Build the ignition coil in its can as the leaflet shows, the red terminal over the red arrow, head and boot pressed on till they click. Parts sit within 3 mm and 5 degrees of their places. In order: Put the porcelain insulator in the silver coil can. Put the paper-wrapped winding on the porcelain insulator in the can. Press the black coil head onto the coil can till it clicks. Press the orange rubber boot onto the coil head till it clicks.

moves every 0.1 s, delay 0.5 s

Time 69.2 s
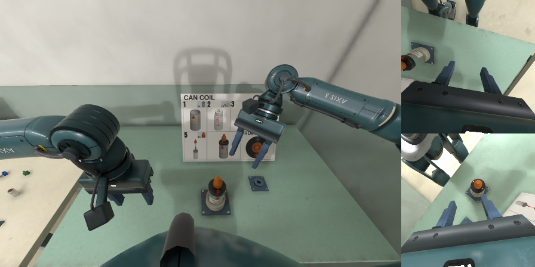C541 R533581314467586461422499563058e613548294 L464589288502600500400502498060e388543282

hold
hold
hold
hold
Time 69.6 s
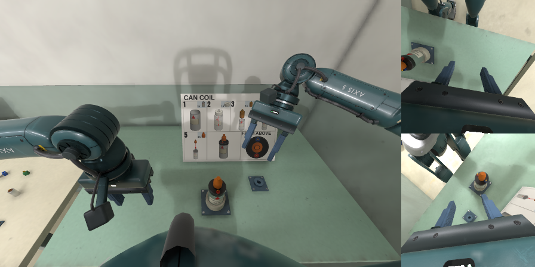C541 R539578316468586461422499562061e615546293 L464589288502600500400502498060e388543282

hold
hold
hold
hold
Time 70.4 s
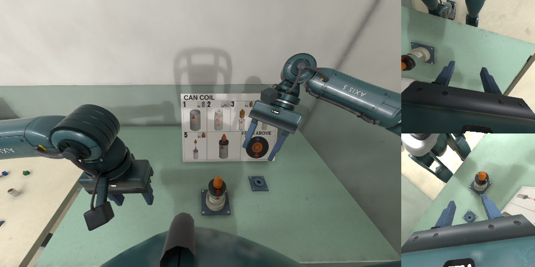C541 R539578316467586461422499562061e615547292 L464589288502600500400502498060e388543282

hold
hold
hold
hold
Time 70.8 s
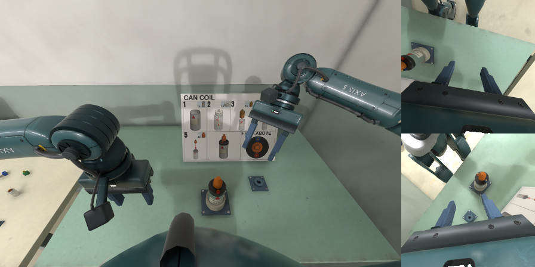C541 R539578316467586461422499562061e615547292 L464589288502600500400502498060e388543282

done
